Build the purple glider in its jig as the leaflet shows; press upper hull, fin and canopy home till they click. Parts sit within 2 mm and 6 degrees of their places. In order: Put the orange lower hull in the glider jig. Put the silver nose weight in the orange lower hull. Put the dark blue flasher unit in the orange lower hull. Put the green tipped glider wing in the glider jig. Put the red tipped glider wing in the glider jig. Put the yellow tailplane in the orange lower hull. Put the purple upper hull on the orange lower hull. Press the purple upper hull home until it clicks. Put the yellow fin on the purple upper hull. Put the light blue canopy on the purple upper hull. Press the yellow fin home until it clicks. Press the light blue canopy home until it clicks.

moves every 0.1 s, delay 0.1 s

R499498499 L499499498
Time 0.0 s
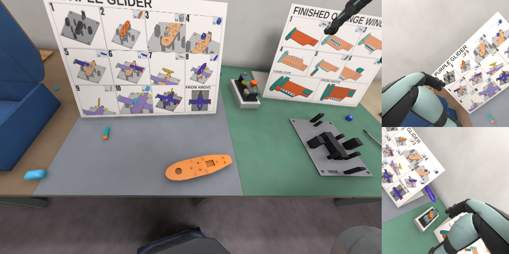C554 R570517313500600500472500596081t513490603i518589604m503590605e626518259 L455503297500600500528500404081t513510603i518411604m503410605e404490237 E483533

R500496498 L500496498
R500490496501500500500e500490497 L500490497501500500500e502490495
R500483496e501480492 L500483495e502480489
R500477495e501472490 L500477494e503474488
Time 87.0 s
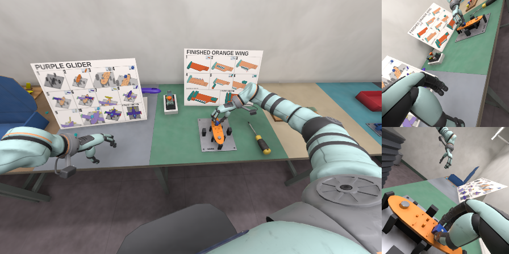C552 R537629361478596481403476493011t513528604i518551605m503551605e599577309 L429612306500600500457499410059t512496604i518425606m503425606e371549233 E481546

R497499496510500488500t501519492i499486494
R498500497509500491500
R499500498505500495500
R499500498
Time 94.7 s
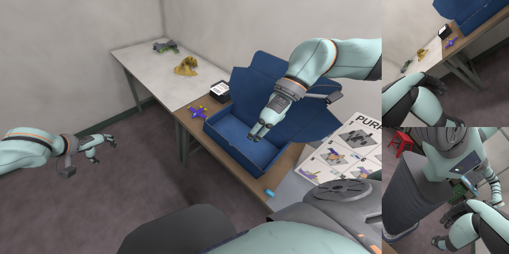C552 R550577306499600498425498434026t513520605i518559605m503559606e619514277 L429612306500600500457500410059t512496604i518425606m503425606e372549232 E481546

hold
B505499502
B513498505
B522498509
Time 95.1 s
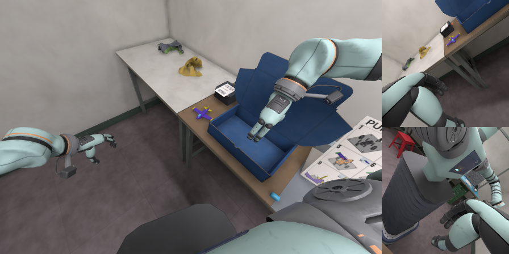C552 R550577306499600499425498434026t513520605i518559605m503559606e618514278 L429612307500600500457500410059t512496604i518425606m503425606e371549234 E481546

B529498513
B537497516
B544496518
B549496520
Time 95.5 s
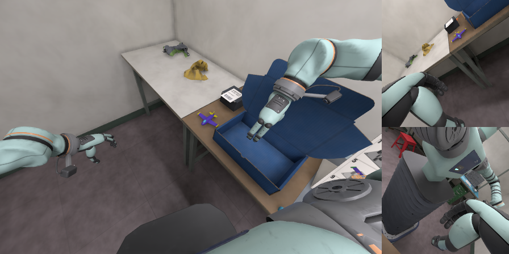C552 R550577307499600499425498434026t513520605i518559605m503559606e618515279 L429612307500600500457500410059t512496604i518425606m503425606e370550234 E481546

B555495523
B559495525
B562495527
B565495528
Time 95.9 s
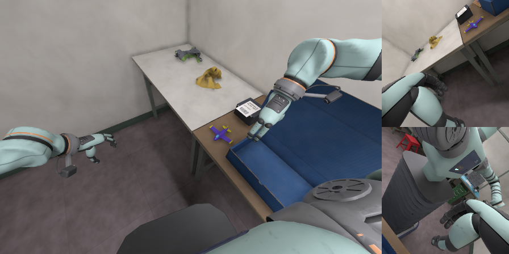C552 R550577307498600499425498434026t513520605i518559605m503559606e617515279 L429612307500600500457500410059t512496604i518425606m503425606e370550234 E481546

B567495528
B567495528
B565495528
B563495527
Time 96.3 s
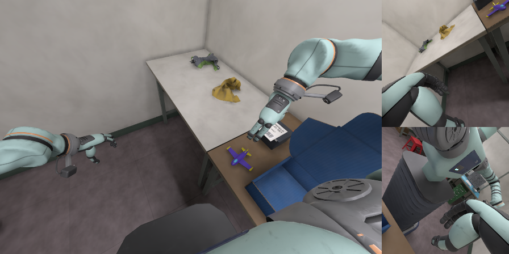C552 R550577307499600498425498434026t513520605i518559605m503559606e618514278 L429612307500600499457499410059t512496604i518425606m503425606e371549233 E481546

B561495526
B558496524
B553496522
B547496520
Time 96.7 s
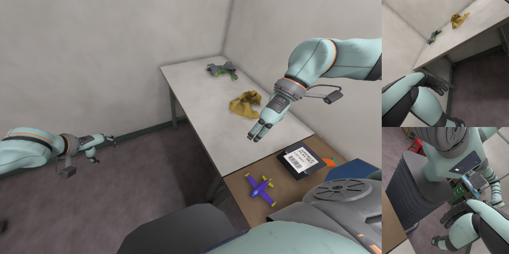C552 R550577306499600498425498434026t513520605i518559605m503559606e617514277 L429612307500600500457499410059t512496604i518425606m503425606e370549233 E481546

B540496518
B533497514
B526498511
B518499508
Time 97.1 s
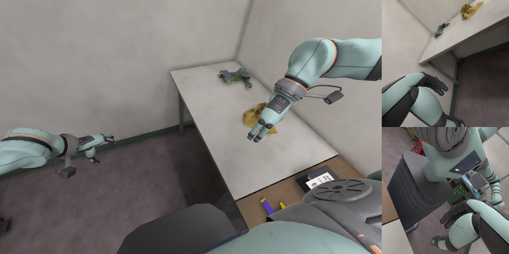C552 R550577306499600498425498434026t513520605i518559605m503559606e618513276 L429612306500600499457499410059t512496604i518425606m503425606e371549231 E481546

B510499504
hold
hold
hold
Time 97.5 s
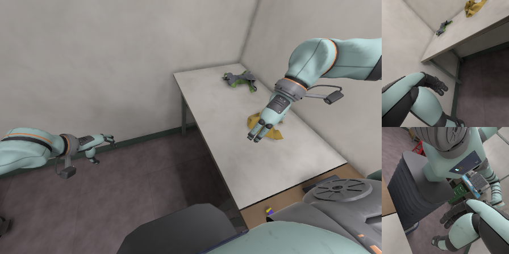C552 R550577306499600498425498434026t513520605i518559605m503559606e618513276 L429612306500600499457499410059t512496604i518425606m503425606e371549232 E481546

hold
hold
E499500
E486500
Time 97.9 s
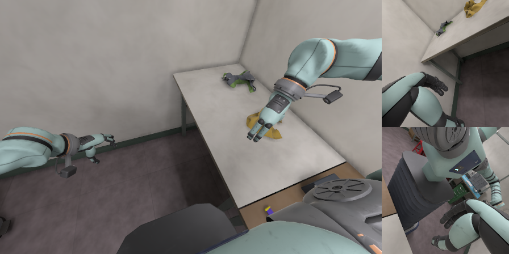C552 R550577307499600499425498434026t513520605i518559605m503559606e618514278 L429612307500600500457500410059t512496604i518425606m503425606e371549233 E481546

E461500
E429500
E397500
E373500
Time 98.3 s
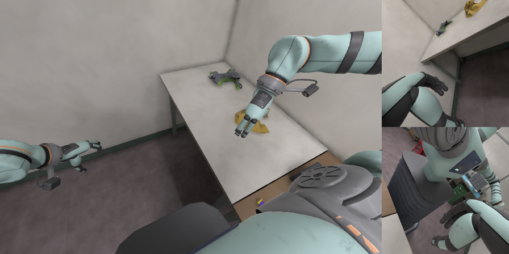C552 R539577312499600498434498425026t513520605i518559605m503559606e610514293 L419612296500600500470500405059t512496604i518425606m503425606e372550215 E473546

E358500
E356500
E365500
E386499
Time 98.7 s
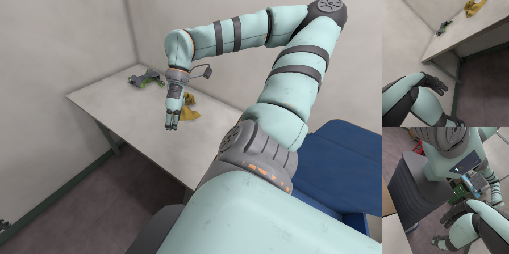C549 R488578320500600498486498401026t513520605i518559605m503559606e558515343 L397613240500600499527499404059t512496604i518425606m503425606e402550147 E440546

E417499
E452500
hold
hold
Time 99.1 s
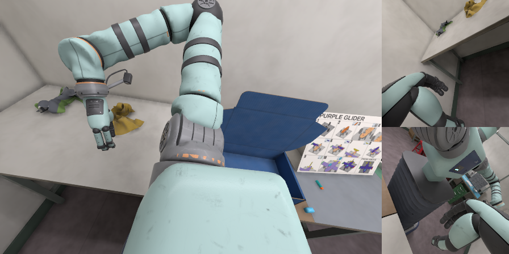C546 R453579307501600498528498404026t513520605i518559605m503559606e507516357 L402614197500600500564500423059t512496604i518425606m503425606e444551114 E416546

hold
hold
hold
hold
R507505510t500497500i500502500m500503500
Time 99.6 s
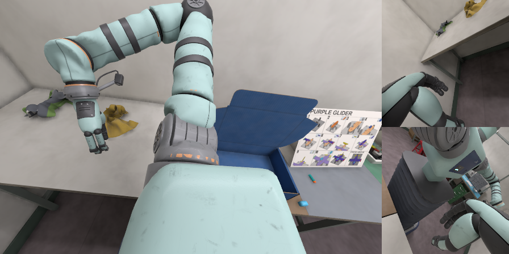C546 R451579306501600498531498405026t513520605i518559605m503559606e504516357 L403614195500600500566499425059t512496604i518425606m503425606e448551112 E414546

R513512520t500492500i500508500m500508500
R519517528t500486500i500513500m500513500
R522521533t500487500i500513500m500512500
R522522536501501500500
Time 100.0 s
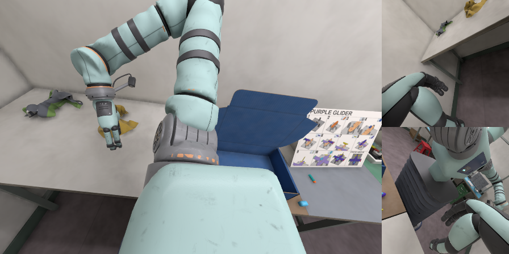C546 R457585316501600498530498405043t512512605i518568605m503568606e508509353 L403614195500600500566500425059t512496604i518425606m503425606e448551112 E414546

R522523537
R522523536i500501500
R522523536
R523522536
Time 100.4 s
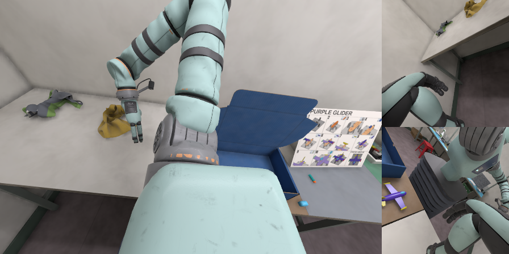C546 R466596332500600498529498404055t512505605i518574605m503573606e511506350 L403614195500600500566500425059t512496604i518425606m503425606e448551112 E414546

R524521535501501500500
R527519534
R529516533501501499500
R532513531501502499500
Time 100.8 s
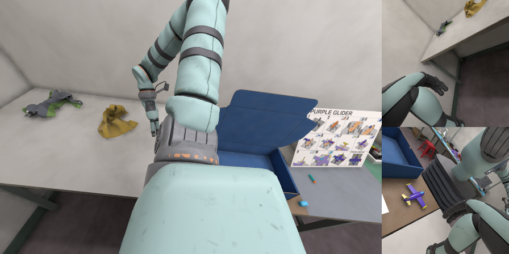C546 R476605347500600498528498404055t512505605i518574605m503573606e510507351 L403614195500600500566500425059t512496604i518425606m503425606e448551112 E414546

R535510529501503500500
R537506526501503500500
R538504524501503499500
R538502523500503499500
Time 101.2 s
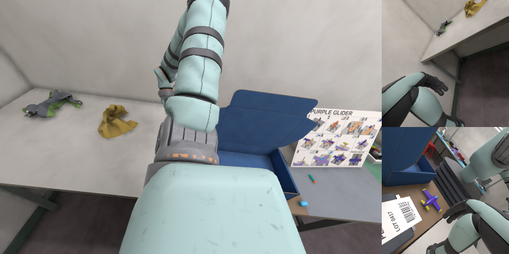C546 R491610360500600498524498403055t512505605i518574605m503573606e511508351 L403614195500600500566500425059t512496604i518425606m503425606e448551112 E414546

R538502523500504500500
R538502522501504500500
R538502522501503499500
R538502522501503499500
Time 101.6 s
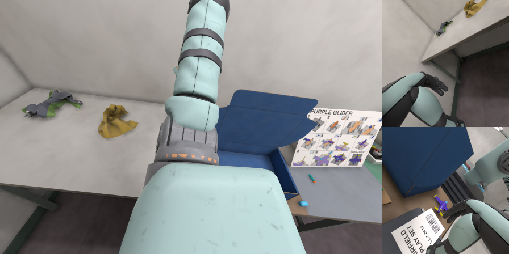C546 R508611371500600498518498402055t512505605i518574605m503573606e511510352 L403614195500600500566500425059t512496604i518425606m503425606e448551112 E414546

R536501521501504500500
R531501518500503500500
R523500513500502499500
R512499506
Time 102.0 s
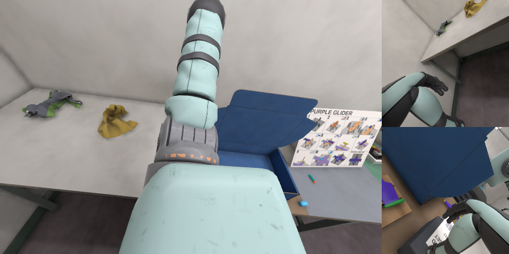C546 R522612380500600497513498401055t512505605i518574605m503573606e511515356 L403614195500600500566500425059t512496604i518425606m503425606e447551112 E414546

R504499501
hold
hold
hold
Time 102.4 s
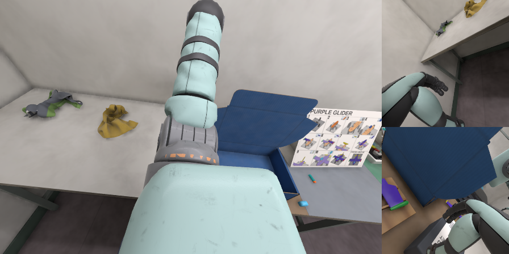C546 R524613381501600498512498401055t512505605i518574605m503573606e511516357 L403614195500600500566499425059t512496604i518425606m503425606e448551112 E414546

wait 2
R500499498
hold
R501498499
hold
R503499499
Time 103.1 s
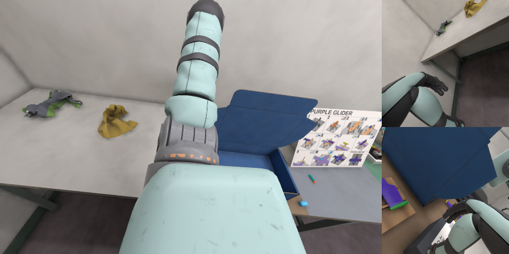C546 R523613381501600498512498401055t512505605i518574605m503573606e511516356 L403614195500600499566499425059t512496604i518425606m503425606e447551112 E414546

R512502497500502500500
R522506495500503500500
R531509493500505500500
R537511491501506500500
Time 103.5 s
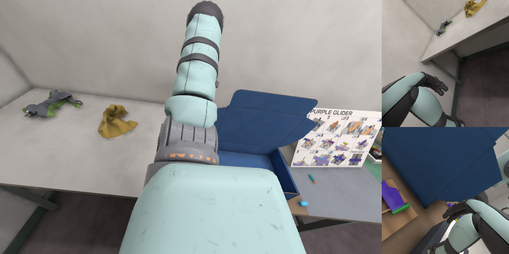C546 R528614380501600498510498401055t512505605i518574605m503573606e511518357 L403614195500600500566499425059t512496604i518425606m503425606e448551112 E414546

R538512491501505500500
R537512492500505500500
R534513493500505500500
R530514493500504500500
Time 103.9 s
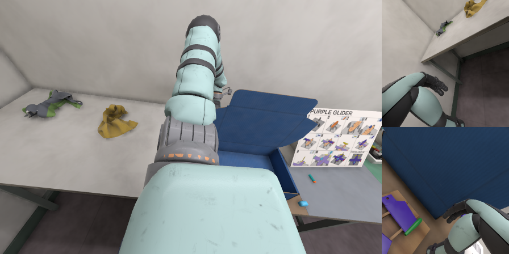C546 R544620377500600498501498400055t512505605i518574605m503573606e511525361 L403614195500600500566500425059t512496604i518425606m503425606e447551112 E414546

R527514493501503500500
R524514494501503500500
R520513495
R515511496500502499500e508515502
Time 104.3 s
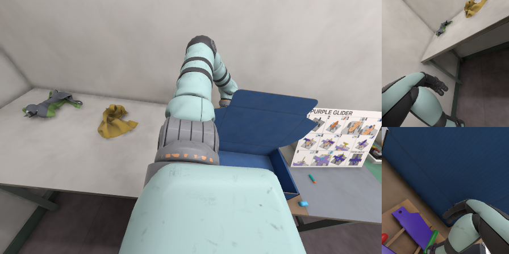C546 R556627374499600498496498400055t512505605i518574605m503573606e511537364 L403614195500600500566499425059t512496604i518425606m503425606e447551112 E414546

R509506497e506508501
hold
hold
hold
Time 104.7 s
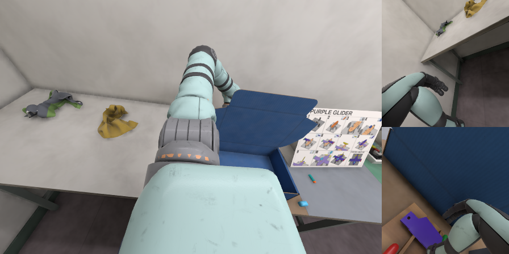C546 R560631373500600498494498400055t512505605i518574605m503573606e513542365 L402614195500600499566499425059t512496604i518425606m503425606e447551112 E414546

hold
hold
R501506499
R501513498
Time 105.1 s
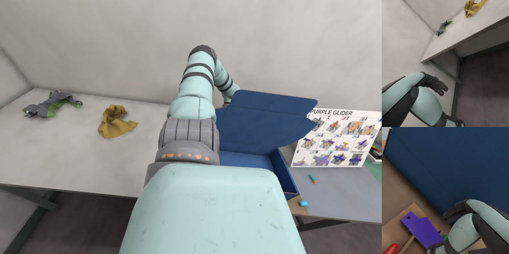C546 R560631373500600498494498400055t512505605i518574605m503573606e513542365 L402614195500600499566499425059t512496604i518425606m503425606e447551112 E414546

R502515499
R501514499
R501512499
R501510499
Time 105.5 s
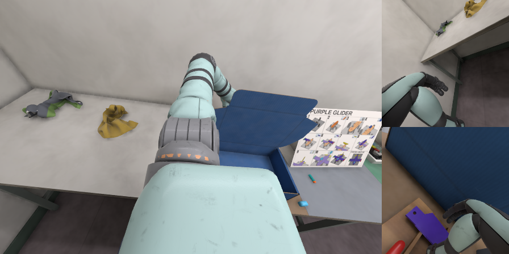C546 R560638373500600498494498400055t512505605i518574605m503573606e514548365 L402614195500600499566499425059t512496604i518425606m503425606e447551112 E414546

R501506499
hold
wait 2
Rt500503500i500495500m500495500
hold
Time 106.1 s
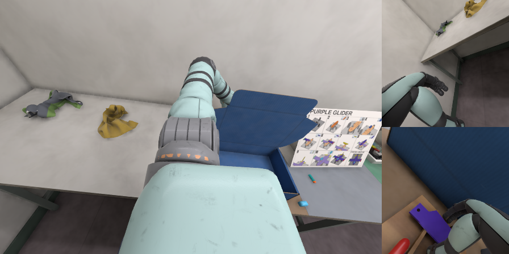C546 R560641373500600498494498400055t512505605i518574605m503573606e515551366 L402614195500600499566499425059t512496604i518425606m503425606e447551112 E414546

Ri500495500m500495500
Rt500503500i500495500m500495500
Rt500503500i500495500m500495500
Ri500495500m500494500
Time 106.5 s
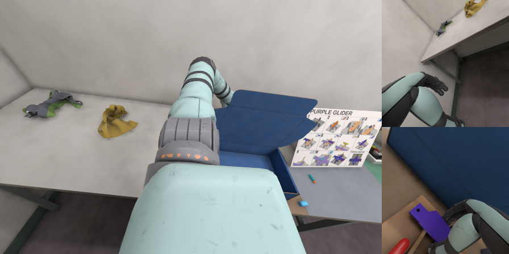C546 R560641373500600498494498400047t513508605i518568605m503568606e515551366 L402614195500600499566499425059t512496604i518425606m503425606e447551112 E414546

Rt500503500i500495500m500494500
Rt500499500i500495500m500494500
Rt500501500i500499500m500499500
Rt500507499i500498499m500499499
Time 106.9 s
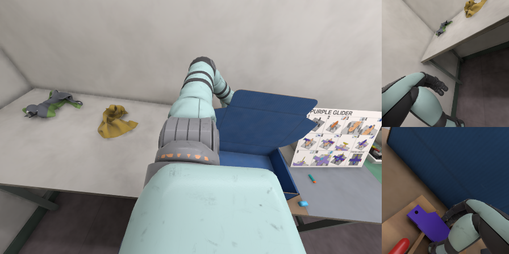C546 R560641373500600498494498400041t513509605i518563605m503562606e515551366 L402614195500600499566499425059t512496604i518425606m503425606e447551112 E414546

Rt501512499i500497499m500499499
Ri500496499
Rt501511499i500493499m500495499
hold
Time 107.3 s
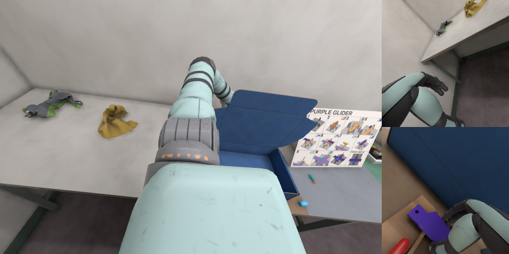C546 R560641373500600498494498400040t513511605i518563605m503563606e515551366 L402614195500600499566499425059t512496604i518425606m503425606e447551112 E414546

R500494499t500510499
R500487499
R501482499
R501480498
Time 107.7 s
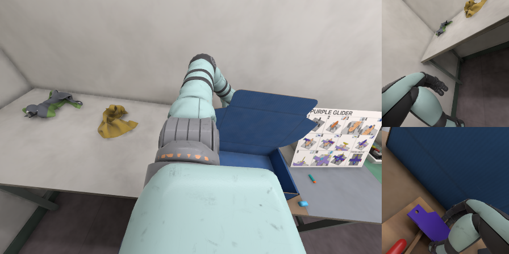C546 R560638373500600498494498400039t513510605i518563605m503562606e514548365 L402614195500600499566499425059t512496604i518425606m503425606e447551112 E414546

R501481499
R501482499
R501487499
R501493499
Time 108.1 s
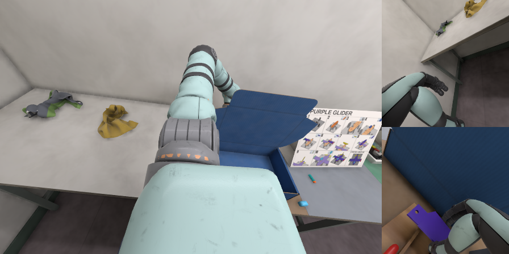C546 R560630373500600498494498400039t513510605i518563605m503562606e513542365 L402614195500600499566499425059t512496604i518425606m503425606e447551112 E414546

hold
hold
hold
R491491503500498501500
R481482507500495501500
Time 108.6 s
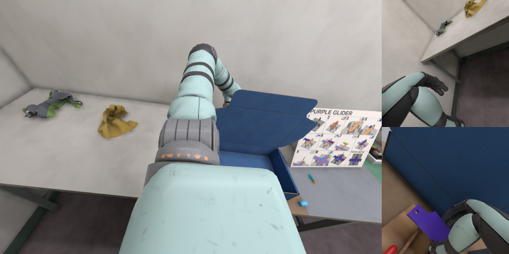C546 R560630373500600498494498400039t513510605i518563605m503562606e513541365 L402614195500600499566499425059t512496604i518425606m503425606e447551112 E414546

R474476510500494500500
R470474511500493500500
R468474510500492500500
R466475509500492500500
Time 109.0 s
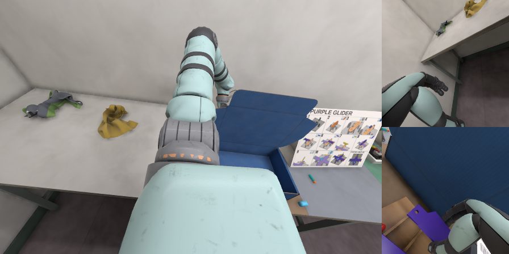C546 R549621378500600498503498400039t513510605i518563605m503562606e510529362 L402614195500600499566499425059t512496604i518425606m503425606e447551112 E414546

R462477506500493500500
R460481501500494501500
R458486496499494501500
R456490492499494500500
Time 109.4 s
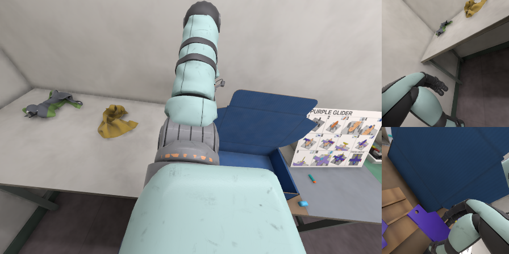C546 R532611380500600499514499401039t513510605i518563605m503562606e509516357 L402614195500600499566499425059t512496604i518425606m503425606e447551112 E414546

R455494488500495500500
R455497486500496501500
R455498485500496501500
R455498485499496501500
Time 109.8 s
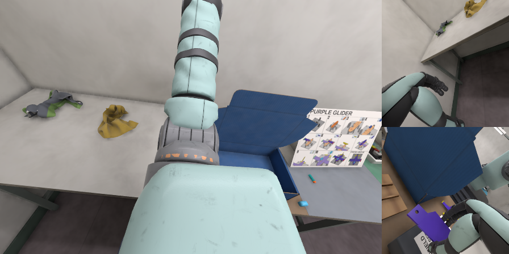C546 R512609376501600499522499403039t513510605i518563605m503562606e507510353 L403614195500600499566499425059t512496604i518425606m503425606e447551112 E414546

R456497485499496501500
R456497484500495501500e500502501
R457495481500496501500
R460493477500496501500
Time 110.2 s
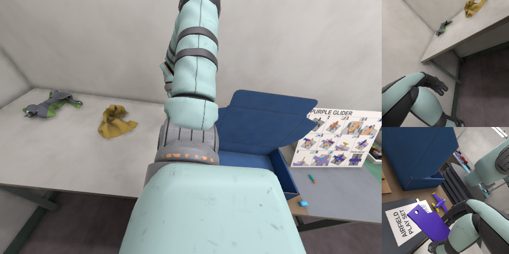C546 R492608369501600499530498404039t513510605i518563605m503562606e506509352 L403614195500600499566499425059t512496604i518425606m503425606e448551112 E414546

R464490472500496501500
R468487467499497501500
R474485463499498501500
R479483460
